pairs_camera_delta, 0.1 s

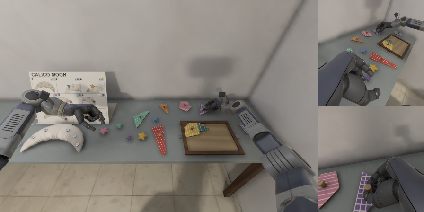R 303 9 857, -63 36 68, 40 -61 69, 5, tips 15 32 125, 16 60 126, 6 44 74, -10 40 66, -21 39 59. L -262 80 555, 62 78 7, -60 53 -60, 17, tips 15 -24 124, 15 -69 125, 6 -44 74, -10 -40 66, -22 -39 59. Base. Head 0 41. Camera 1359, 0 -75 -66

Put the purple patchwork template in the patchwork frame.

R: position x=+0 y=-4 z=-4 grip=-2 thumb thumb_x=+0 thumb_y=+1 thumb_z=-1 index index_x=+0 index_y=-2 index_z=+0 middle middle_x=+0 middle_y=+0 middle_z=+0 ring ring_x=+0 ring_y=+0 ring_z=+0 little little_x=+0 little_y=+0 little_z=+0 | L: position x=+0 y=+0 z=+0 grip=-1 thumb thumb_x=+0 thumb_y=+0 thumb_z=+0 index index_x=+0 index_y=+0 index_z=+0 middle middle_x=+0 middle_y=+0 middle_z=+0 ring ring_x=+0 ring_y=+0 ring_z=+0 little little_x=+0 little_y=+0 little_z=+0 | base forward=+0 left=+0 turn_left=+0.0 | head pan=-0.1 tilt=-0.1
